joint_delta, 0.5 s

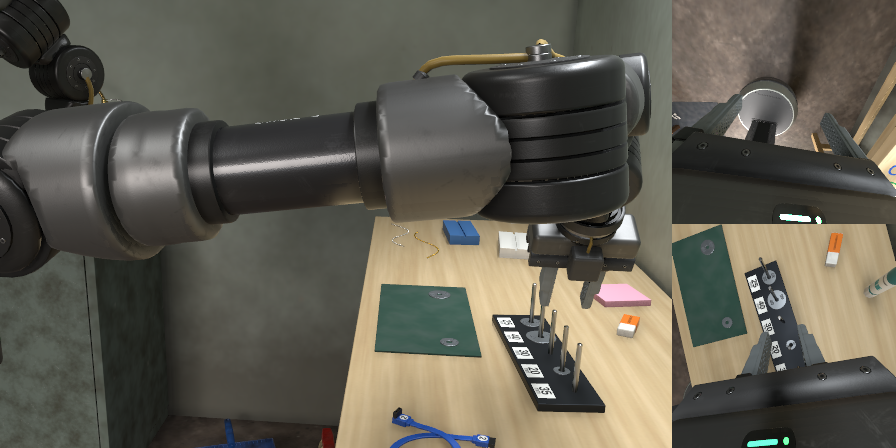R joints 12 98 -12 84 -61 13 83, 456 -703 103, 50 4 -86, 9 -100 0, 37. L joints 139 -14 -130 97 -30 41 -154, 454 -51 144, 0 0 -100, 0 -100 0, 110. Torso joints 601. Camera -375 -604 399, 94 21 -26, 22 -97 1

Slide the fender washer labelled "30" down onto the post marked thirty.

R116619706446685587621500 L499499499499500500500500
